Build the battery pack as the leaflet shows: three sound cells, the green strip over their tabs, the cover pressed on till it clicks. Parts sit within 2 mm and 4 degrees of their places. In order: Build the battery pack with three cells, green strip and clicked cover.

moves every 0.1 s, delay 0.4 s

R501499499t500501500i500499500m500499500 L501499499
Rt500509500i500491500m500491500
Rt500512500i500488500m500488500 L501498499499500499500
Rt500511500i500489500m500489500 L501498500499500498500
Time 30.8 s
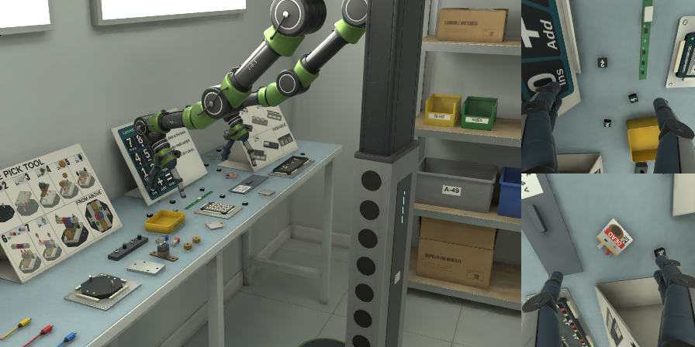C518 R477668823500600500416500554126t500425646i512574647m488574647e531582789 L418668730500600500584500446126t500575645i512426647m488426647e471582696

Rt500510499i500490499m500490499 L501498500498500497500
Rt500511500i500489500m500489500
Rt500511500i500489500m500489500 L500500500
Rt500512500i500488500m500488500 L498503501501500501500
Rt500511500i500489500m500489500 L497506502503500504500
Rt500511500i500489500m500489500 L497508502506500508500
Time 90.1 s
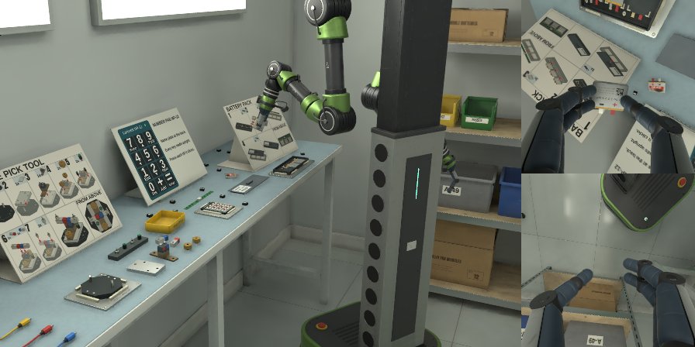C518 R693700829500600500401500517043t500470645i512529647m488529647e610597794 L502628826477579557473551419034t500526645i512475647m488474646e566607745

B494466508
B495474506
B497484504
B499493502
hold
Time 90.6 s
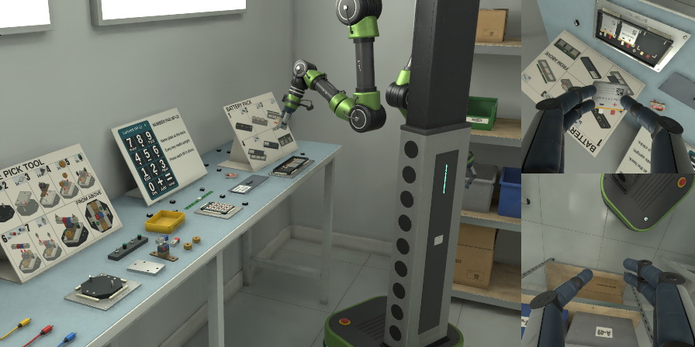C518 R716701843500600500401500512043t500470645i512529647m488529647e635597805 L525628832474579556476551417034t500526645i512475647m488474646e593607754

hold
hold
hold
hold
L502501500498501500500
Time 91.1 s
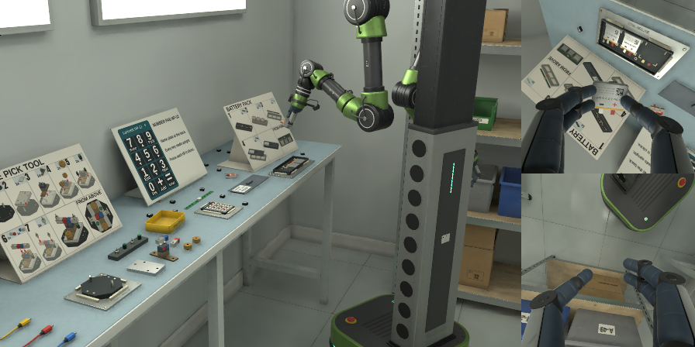C518 R720700846500600500401500511043t500470645i512529647m488529647e642597808 L529629833474579556477551417034t500526645i512475647m488474646e601607756

L500505499496503501500
L498511497493506501500
L496517496489510501500
L495524495484513500500
L495531496480515499500
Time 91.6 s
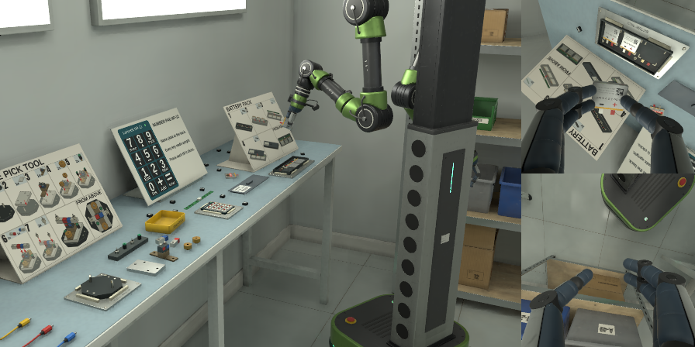C518 R720700846500600500401500511043t500470645i512529647m488529647e642597808 L529629833474579556477551417034t500526645i512475647m488474646e600607756

L496539497477515498500
L497545499475514496500
L499549501476510494500
L501550503478505493500
L503549504481500493500
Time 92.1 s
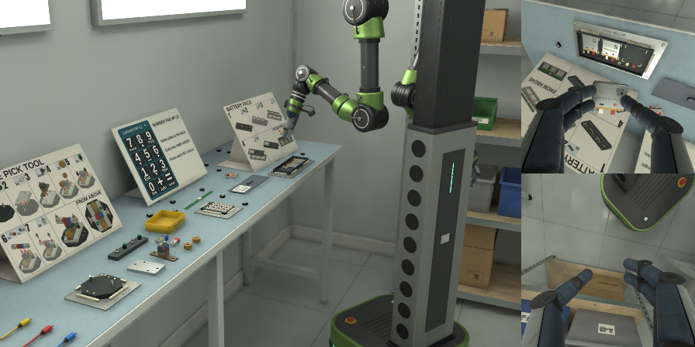C518 R720700846501600500401501511043t500470645i512529647m488529647e642597808 L528639831482589542463533413034t500526645i512475647m488474646e598608759

L504545504484497494500
L504537503487495495500
L503529501491494496500
L503519500494495496500
L502512499
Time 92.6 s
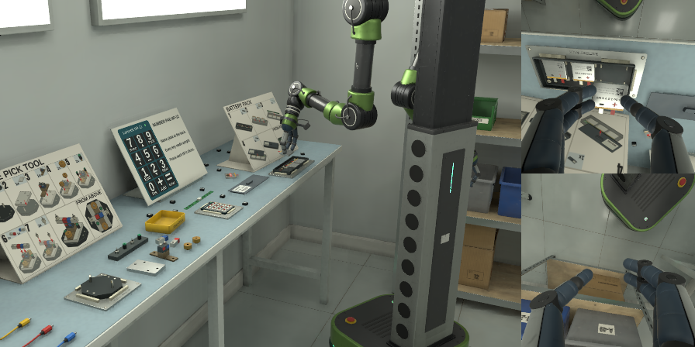C518 R720700846501600500401501511043t500470645i512529647m488529647e642597808 L527660831494599512456508411034t500526645i512475647m488474646e589609769

L501505500
L501502499499499499500
hold
hold
hold
